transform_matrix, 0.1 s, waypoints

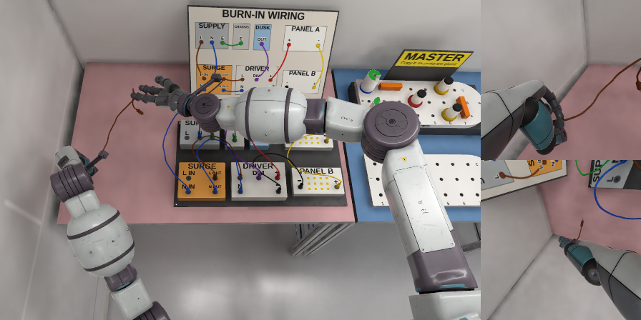R 903 239 356, 64 66 39, 30 25 -92, 35, tips 72 128 91, 38 177 120, 6 190 125. L 775 459 104, 17 -22 -96, -79 -61 -1, 0, tips 25 -49 134, 29 -67 137, 9 -56 78. Base. Camera 216 198 1201, 38 -18 -91, -28 -96 7
right matrix: 0.708 0.298 0.641 0.903 -0.706 0.254 0.661 0.239 0.034 -0.920 0.390 0.356; gripper: 0.035; thumb: 0.072 0.128 0.091; index: 0.038 0.177 0.120; middle: 0.006 0.190 0.125
left matrix: 0.583 -0.793 0.175 0.775 -0.763 -0.609 -0.215 0.459 0.277 -0.008 -0.961 0.104; gripper: 0.000; thumb: 0.025 -0.049 0.134; index: 0.029 -0.067 0.137; middle: 0.009 -0.056 0.078
base: 0.000 0.000 0.000

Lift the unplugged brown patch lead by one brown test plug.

right matrix: 0.654 0.215 0.726 0.903 -0.754 0.273 0.598 0.235 -0.070 -0.938 0.341 0.357; middle: 0.006 0.189 0.126
left matrix: 0.578 -0.794 0.187 0.770 -0.765 -0.607 -0.215 0.462 0.284 -0.019 -0.959 0.104; gripper: 0.001; thumb: 0.027 -0.064 0.125; index: 0.030 -0.052 0.127
base: -0.001 0.000 -0.001
